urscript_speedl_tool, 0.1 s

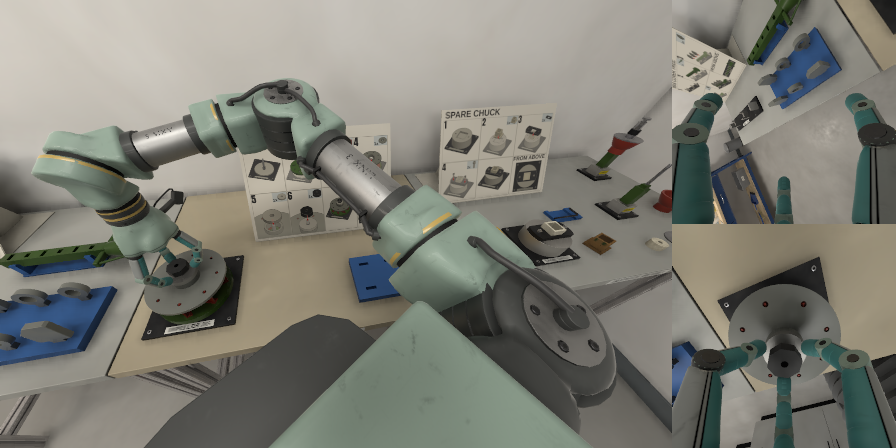R -333 401 265, 0 100 0, 76 0 -65, 46, tips 0 -31 146, 27 15 147, -27 16 147. L -539 248 50, -53 76 38, 85 51 15, 142, tips 0 82 147, 71 -41 147, -71 -41 147. Base. Head -40 46. Camera 518, 0 72 70, 100 0 0

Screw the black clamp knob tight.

speedl(in_tool([0.000, 0.000, 0.003, -0.01, 0.00, -2.01]), a=5) # right
rq_move(172) # right
set_thumb([0.000, 0.000, 0.000]) # right
set_index([0.000, 0.000, 0.000]) # right
set_middle([0.000, 0.000, 0.000]) # right
speedl(in_tool([0.000, 0.000, 0.000, 0.00, 0.00, 0.00]), a=5) # left
rq_move(0) # left
set_thumb([0.000, 0.000, 0.000]) # left
set_index([0.000, 0.000, 0.000]) # left
set_middle([0.000, 0.000, 0.000]) # left
set_base([0.000, 0.000, 0.00])
set_head([0.00, 0.00])
